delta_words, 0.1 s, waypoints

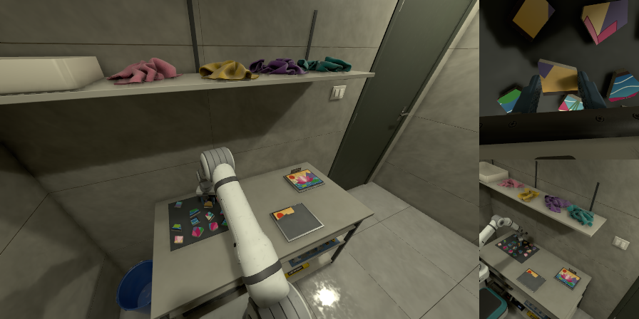R -192 774 668, -1 100 1, 100 1 -4, 48. Base. Camera 824, 0 56 83, 100 0 0

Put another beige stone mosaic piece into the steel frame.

R right 24 up 8 near 1 cw 7 close 7 B500500500
